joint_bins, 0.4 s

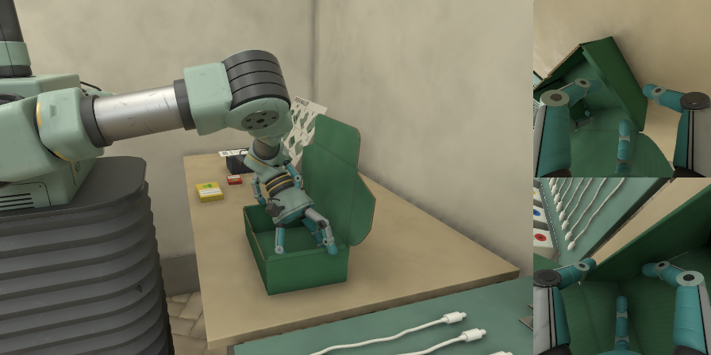R joints 102 11 -129 97 -137 108 119, 542 -191 52, 27 -61 -74, -29 69 -67, 70, tips 0 -49 145, 33 21 143, -36 20 143. L joints 79 27 -77 90 -117 95 119, 529 36 89, -3 -38 -93, 6 92 -38, 70, tips 0 41 143, 39 -16 145, -42 -19 145. Torso joints 313. Base. Camera 287 -734 441, 26 90 -34, 96 -28 -3

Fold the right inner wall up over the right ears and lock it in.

128 128 128 128 128 128 128 96 128 131 126 130 128 128 128 128 128 119 128 126 126 124 120 127 120 128 128 128 127 127 127 131 127 127 128 128 128 128
